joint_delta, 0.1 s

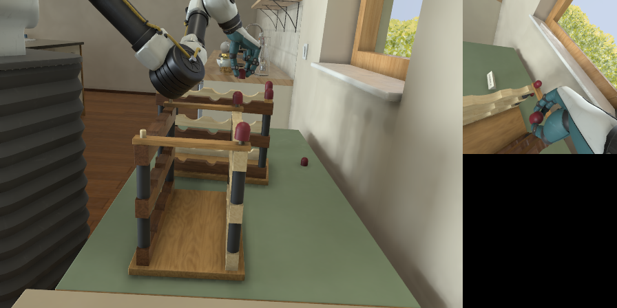R joints 16 40 112 17 -98 45, 461 -462 330, 0 0 -100, 77 -64 -1, 18, tips 15 29 124, 24 63 126, 6 62 125, -10 38 59, -21 40 53. Torso joints 441. Base. Camera -666 -757 455, 91 25 -32, 29 -96 7

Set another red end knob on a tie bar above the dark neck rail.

R501499499499500499485t501513497i499491497m501496498r500500500l500500500 B506538452
